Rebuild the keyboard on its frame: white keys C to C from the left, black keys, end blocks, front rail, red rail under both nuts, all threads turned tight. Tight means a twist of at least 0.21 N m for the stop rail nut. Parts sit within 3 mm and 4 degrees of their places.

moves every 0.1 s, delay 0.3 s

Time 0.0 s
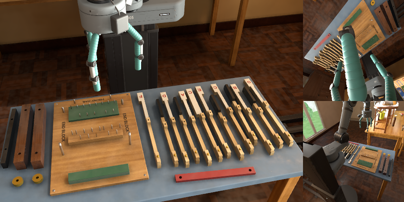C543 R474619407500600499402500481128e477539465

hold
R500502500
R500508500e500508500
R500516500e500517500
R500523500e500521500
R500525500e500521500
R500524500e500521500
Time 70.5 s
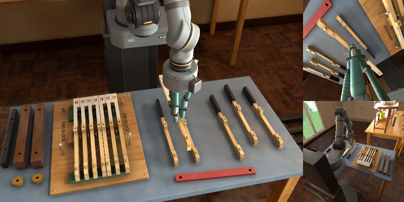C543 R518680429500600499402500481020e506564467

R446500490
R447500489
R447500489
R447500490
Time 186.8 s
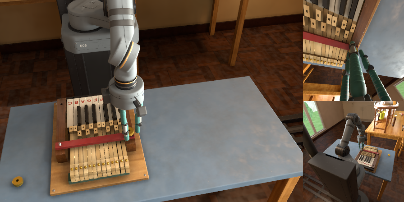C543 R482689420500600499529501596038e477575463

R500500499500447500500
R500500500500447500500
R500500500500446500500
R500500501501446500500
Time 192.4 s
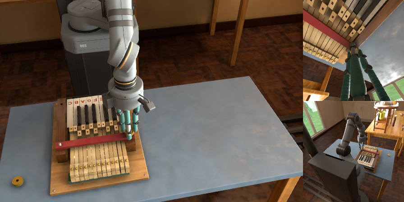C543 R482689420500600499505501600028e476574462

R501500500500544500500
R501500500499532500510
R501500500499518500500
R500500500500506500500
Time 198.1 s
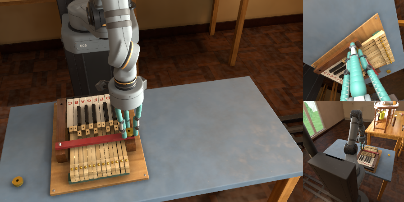C543 R482689420500600499530499405028e471570456

R500500500499553499500
R501500500500552499500
R501500500500551499500
R501500500499552499500
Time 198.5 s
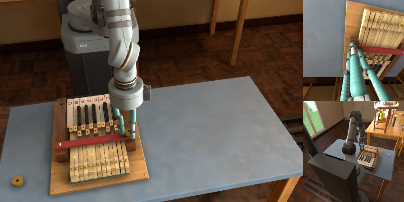C543 R482689420500600499444499417028e473570457

R501500500499552500500
R501500500500552499500e504504506
R501500500499553499500
R501500500499552500500
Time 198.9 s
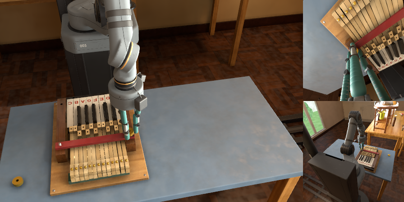C543 R482689420500600499402499483028e474571458

R501500500500551500500
R501500500500552500500
R501500500500553500500
R501500500499553500500
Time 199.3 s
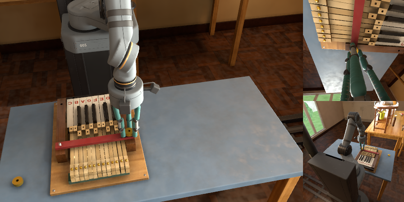C543 R482689420500600499419501558028e475573460

R501500500499553500500
R501500500500551500500
R501500500500542500500
R500500500500531500500
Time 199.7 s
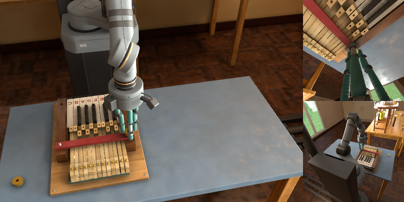C543 R482689420500600499485501599028e476574462

R500500500500517500500
hold
hold
R501500500500506500500
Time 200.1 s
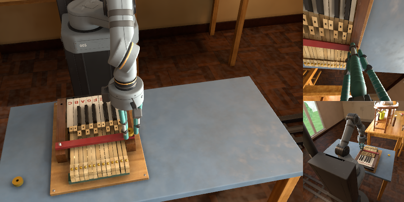C543 R482689420500600499542501591028e477575463

R501500500500512500500
R500500500500514500500
R500500500500513500500
R500500500500508500500
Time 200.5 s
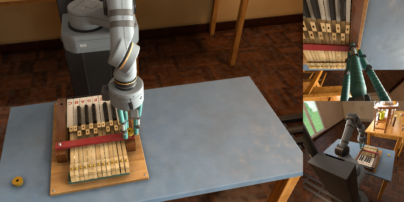C543 R482689420500600499552501585028e477575463

hold
hold
R500500500500506500500
R500500500499512499500
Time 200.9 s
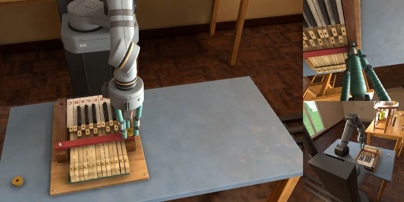C543 R482689420500600499568501574028e477575463

R500500500499514499500
R501500500500513500500
R501500500500509500500
hold
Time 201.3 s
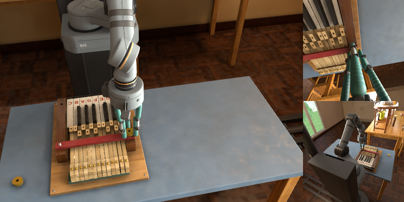C543 R482689420500600499574501567028e477575463

hold
R500500500500504500500
R500500500500507500500
R500500500500509500500
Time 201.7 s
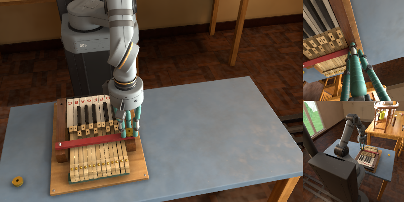C543 R482689420500600498582501558028e477576464

R501500499500508500500
R501500499500505500500
hold
hold
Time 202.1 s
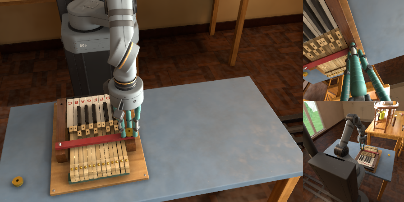C543 R482689420500600498585501553028e477576464

R501500499500501500510
R501500499500501500509
hold
R499500500
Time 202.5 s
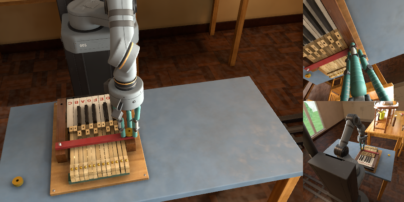C543 R482689420500600499588501548028e477576464

hold
hold
hold
R499488500500499500500
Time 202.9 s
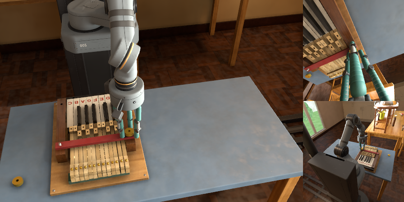C543 R482689420500600499588501547037e477576463

R495478498500496500500
R480482491500484500500
R464491484500472500500
R454497479501463500500
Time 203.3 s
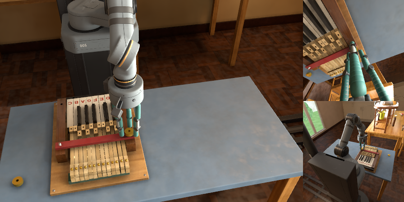C543 R481686420500600499587501549037e477575464

R452500480501459500500
R453501481500456500500
R455500481500454500500
R455500481500454500500
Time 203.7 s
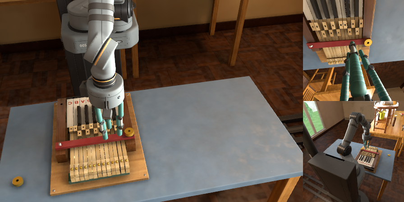C543 R465682413499600499557501582037e468572461

R456500481500454500500e471507484
R457500481500454500500
R457500482500453500500
R456500481500453500500
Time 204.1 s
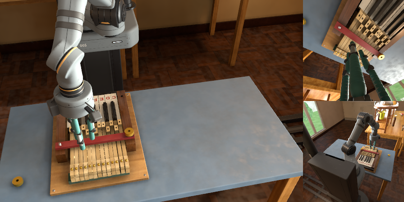C543 R445682404499600499492501600037e455574453

R455500480499454500500
R454500481499455500500
R454500481500455500500
R453503480500457500500
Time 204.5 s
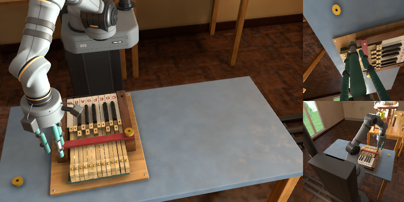C543 R426682396499600500429499570037e441577445

R456508481499461500500
R465516485499469500500
R477523490499479500500
R489523494499490500500
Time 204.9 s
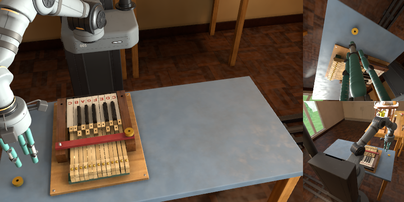C543 R406683387499600500401499512037e426583438

R496518497
R500509499
hold
R500500500
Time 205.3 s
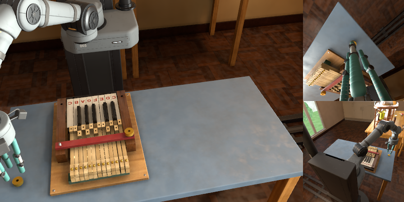C543 R397692384499600499401499486037e416591433

hold
R500502500
R500508501500499501500
R500515502501499501500
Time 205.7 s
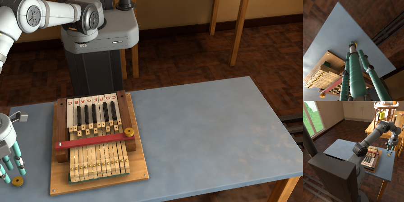C543 R397693383499600499401499486037e416592433

R500519501
R499519500
R499516500
R500512500
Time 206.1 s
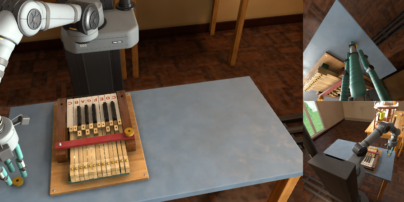C543 R397698384498600500401498485037e416594432

R500507500
hold
hold
R501499500500500500481
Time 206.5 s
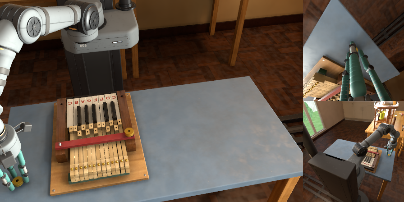C543 R397704384498600500401498485037e415598430

hold
hold
hold
hold
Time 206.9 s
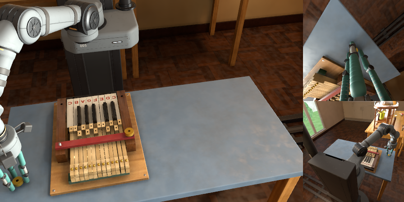C543 R397704384498600500401498485035e415598430

hold
hold
hold
R500489500
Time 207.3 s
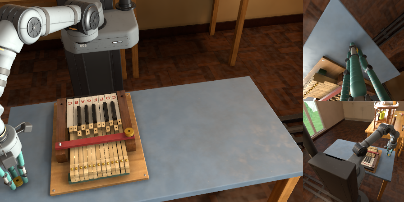C543 R397704384498600500401498485028e415598430

R500476500
R501465501500499500500
R504459503500494500500
R511461510501479500500
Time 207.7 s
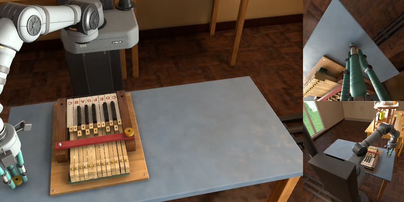C543 R397701384498600499401498485028e415597430

R519470517501464500500
R525483521501458500500
R527493522502456500500
R527498522502455500500
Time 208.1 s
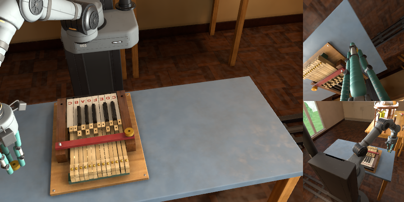C543 R399686386498600499404498471028e418586436

R526499522502456500500e517485513
R526500523501457500500e517486513
R527500523501458500500e516487513
R527501523501460500500
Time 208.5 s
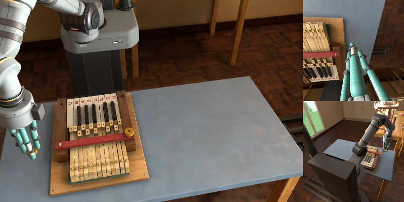C543 R412682396498600498450498414028e425575443

R524502521502466500500
R516507514502477499500
R509511507501488499500
R503508503
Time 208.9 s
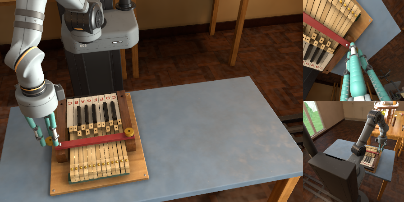C543 R423682406498600498509498400028e432569449

hold
R500499500500500500500
hold
hold
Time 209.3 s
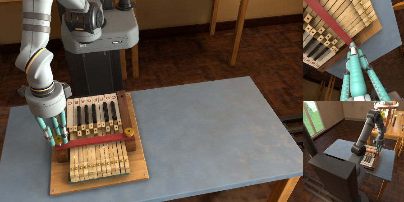C543 R427685409499600499525499403028e434569449

hold
R500500500499500500500
R499502499
R500504500
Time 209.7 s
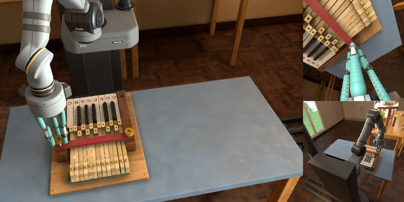C543 R427685409499600499526500403028e434569449

R500505500
R500505500
R500503500
hold
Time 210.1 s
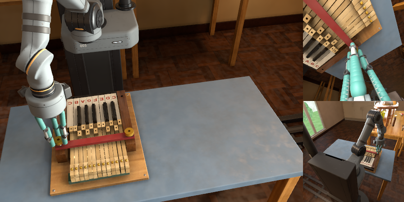C543 R427686409499600498526499403028e434569449

hold
R500501500500513500500
R500501500500527499500
R500502500500540499500
R500502500500549499500
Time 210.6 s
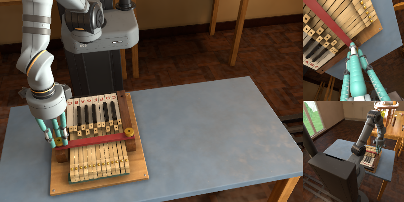C543 R427687409499600498526499403028e434570448

R500502500500553499500
R500502500499554499500
R500502500499554499500
R500502500499554499500
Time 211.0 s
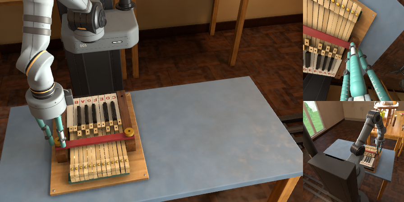C543 R427687409499600499480498402028e435570448

R500502499499555499500
R500502499499555499500
R500502499499555499500
R500502499499554499500
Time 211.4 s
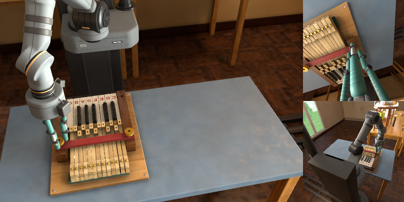C543 R427687409499600499410498456028e437571449

R500502499499554500500
R500502499499554500500
R500502499499554499500
R500502499499555500500
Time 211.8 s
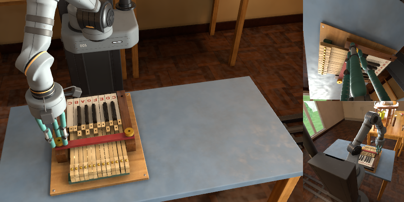C543 R427687409499600499407500536028e438572449

R500502499499555500500
R500502499499555500500e506506504
R500502499499554500500
R500502499499554500500
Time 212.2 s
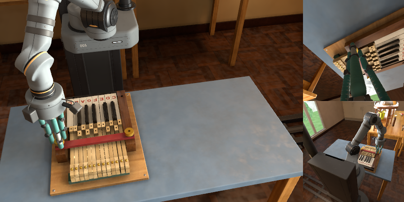C543 R427687409499600499453500588028e440573450

R500502499499555500500
R500502499499555500500
R500502499499554500500
R500502499499553500500
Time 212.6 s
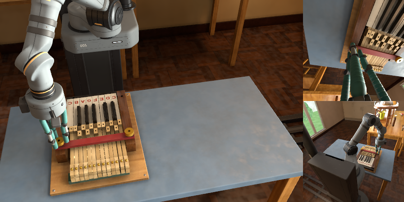C543 R427687409499600499542501591028e442575451

R500502499499544500500
R500502499499533500510
R500502499499518500500
R500502499499506500500
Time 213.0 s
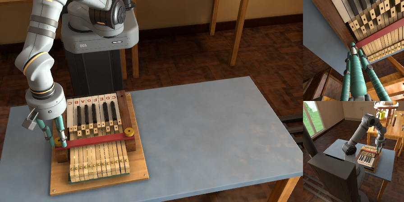C543 R427687409499600499595501532028e443577452

R500500500500501500500
hold
hold
hold
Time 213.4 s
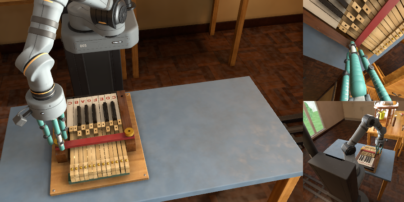C543 R427688409499600498600501501038e443578453

R500500500500488500500
R500500500500474500500
R500500500500461500500
R500500500500452500500
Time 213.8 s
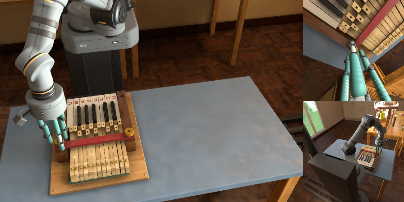C543 R427688409499600499600501501038e443577452

R500500500500448500500
R500500500500448501500
R500500500500448501500
R500500500500447500500
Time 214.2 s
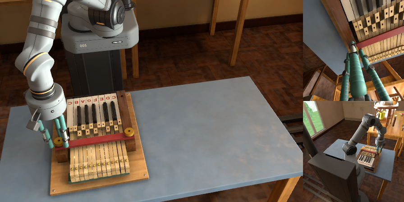C543 R427688409499600499579501562038e442576452

R500500500500448500500
R500500500501448500500
R500500500501448500500
R500501500500448500500
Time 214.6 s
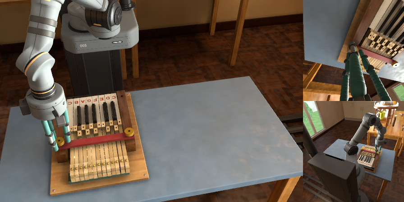C543 R427688409499600498521502598038e441575451

R499500500500448500500
R500500501500448500500
R500500500500447500500
R500500500501447500500
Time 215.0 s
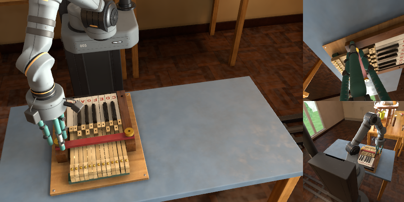C543 R427688409499600498436501577038e440573450

R500500500501447500500
R500500500500448500500
R500500500500448500500
R500500500500448500500
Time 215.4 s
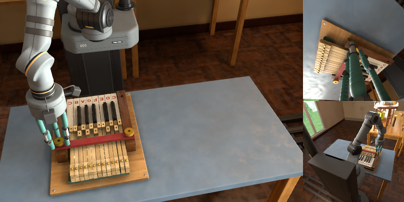C543 R427688409499600499400499507038e438572449

R500500500500447500500e499500499
R500500500500447501500
R500500500500448501500
R499500500501448501500
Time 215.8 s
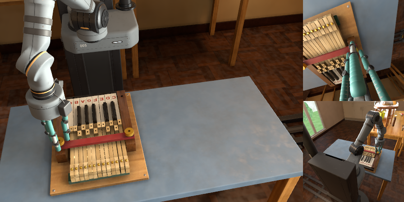C543 R427688409499600498425498433038e436571448

R499500500501447500500
R500500500501449500500
R500500500500458500500
R500500500500469500500
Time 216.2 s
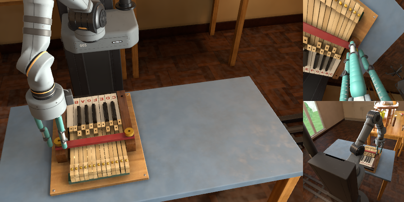C543 R426688409499600498496498400038e435570448

R500500500500483500500
R500500500500495500500
hold
R500500500500500500480
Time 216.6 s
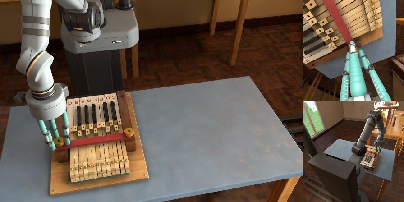C543 R427688409499600499551499414038e433570447

hold
hold
hold
hold
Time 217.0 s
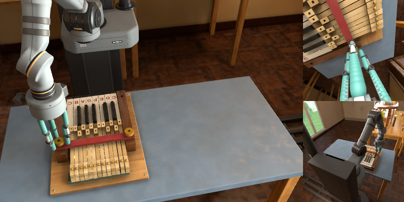C543 R427688409499600499552499415037e433570447

hold
hold
hold
R500500500500512500500
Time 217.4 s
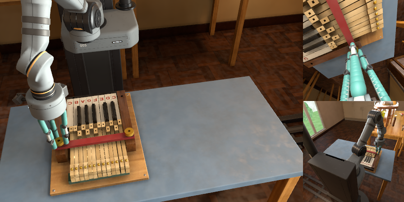C543 R427688409499600499552499415028e433570447

R500500499499526500500
R500500499499539500500
R500500499499548499500
R500500499499552499500
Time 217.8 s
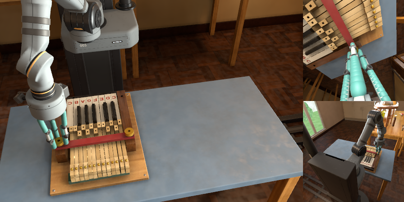C543 R427688409499600499541499409028e433570447

R500500499499553500500
R500500499499553500500
R500500499499552499500
R500500499499553499500
